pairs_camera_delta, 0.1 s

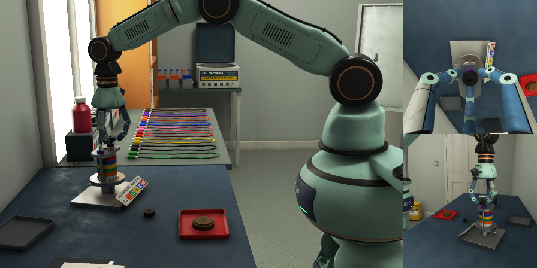R -266 8 1271, 0 96 27, 73 19 -66, 35, tips 0 -25 146, 22 13 147, -22 13 146. Base. Camera 516, 0 -96 -26

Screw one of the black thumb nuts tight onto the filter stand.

rotation rx=+0.0 ry=+0.1 rz=+0.0 grip=-8 thumb thumb_x=+0 thumb_y=+4 thumb_z=+0 index index_x=-3 index_y=-3 index_z=+0 middle middle_x=+3 middle_y=-2 middle_z=+0 | base forward=+0 left=+0 turn_left=+0.0
